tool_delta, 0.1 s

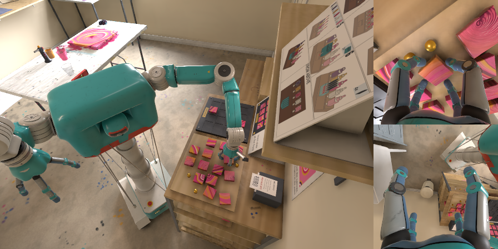R -421 513 237, 0 100 1, 83 -1 56, 126, tips 0 -73 123, 72 0 123, 0 72 123, -72 0 123. L 188 902 512, 0 100 1, -10 1 -100, 55, tips 0 34 123, 34 0 123, 0 -34 123, -34 0 123. Base. Camera 1781, -3 76 64, 100 4 0

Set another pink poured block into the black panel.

R500500500 L500500500500500500493t500495500i496500501m500505500r504500501
